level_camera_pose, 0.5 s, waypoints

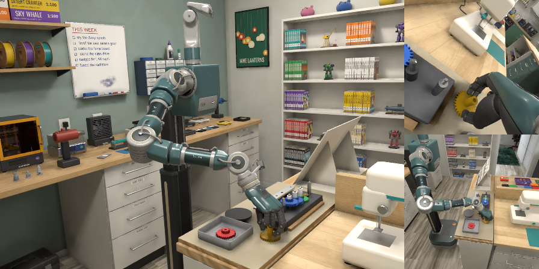R 184 507 968, -1 100 1, 75 1 -67, 32, tips 15 23 124, 24 71 125, 6 70 125, -10 40 66, -21 39 60. Base. Camera 550, -1 20 98, 100 5 0
R546627492499600501575501433032t500500500i500500500m500500500r500500500l500500500 B500500500

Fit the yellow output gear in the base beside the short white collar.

R546627492499600501575501433015t500514498i500491499m500491499r500500498l500500498
